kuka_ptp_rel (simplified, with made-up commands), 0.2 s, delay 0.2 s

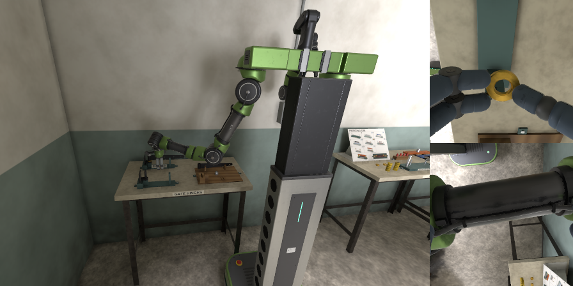R joints -3 77 129 -2 114 1, 271 -205 1545, 0 0 -100, 100 0 0, 126, tips 0 -75 146, 12 74 147, -12 74 147. L joints 69 17 86 41 -88 116, 342 667 965, 6 -6 -100, 100 0 6, 17, tips 0 18 128, 12 -17 130, -12 -16 130. Torso joints 747. Base. Camera -857 557 1584, 92 -18 -35, -18 -98 5

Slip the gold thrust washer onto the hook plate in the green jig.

R: PTP_REL {A1 0.05, A2 0.00, A3 0.01, A4 0.03, A5 0.00, A6 -0.03}
L: PTP_REL {A1 1.02, A2 3.74, A3 -5.74, A4 0.36, A5 1.06, A6 -2.15}
L: GRIP(13.9)
